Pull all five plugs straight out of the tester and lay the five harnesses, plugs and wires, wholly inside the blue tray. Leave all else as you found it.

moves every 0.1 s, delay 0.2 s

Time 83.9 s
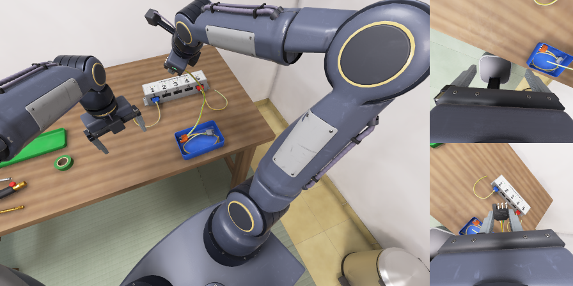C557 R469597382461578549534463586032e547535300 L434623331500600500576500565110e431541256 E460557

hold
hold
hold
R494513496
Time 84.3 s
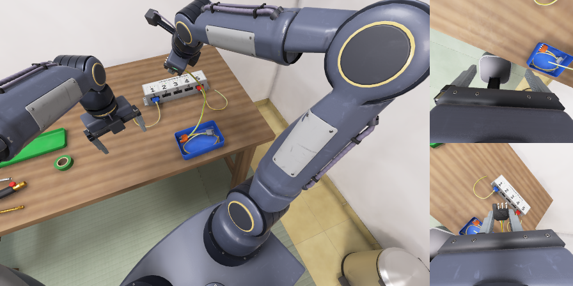C557 R469597382461578549534463586032e547535300 L434623331500600500576500565110e431541256 E460557

R488527494
R486535492
R487536491499500499500
R492539488497498497500
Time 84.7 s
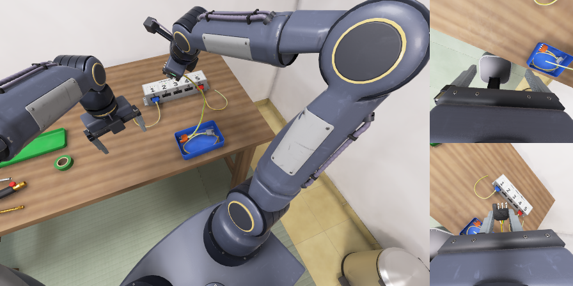C557 R466603382461578549534463586032e545535303 L434623331500600500576500565110e431541256 E460557

R497541485495496495500
R502542484492494494500
R505543483490492492500
R507544482490491492500
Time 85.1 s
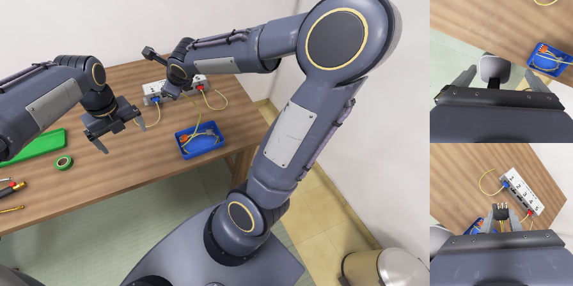C557 R463620377463581545530465589032e539535309 L434623331500600500576500565110e432541256 E460557

R507544481490491492500
R507542482489492493500
R507543482489492493500
R508541485491491494500
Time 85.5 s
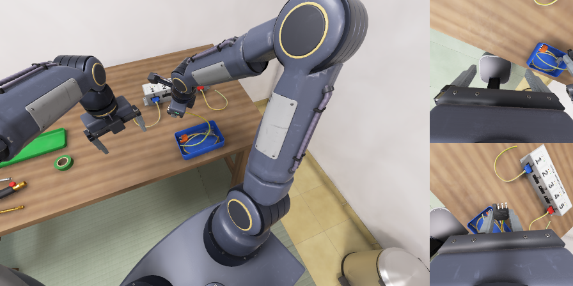C557 R465638370468591528515476596032e534538317 L434623331500600500576500565110e431541256 E460557

R509538487492492495500e494516526
R511534491495493497500
R511529496498493498500
R511526498499494499500
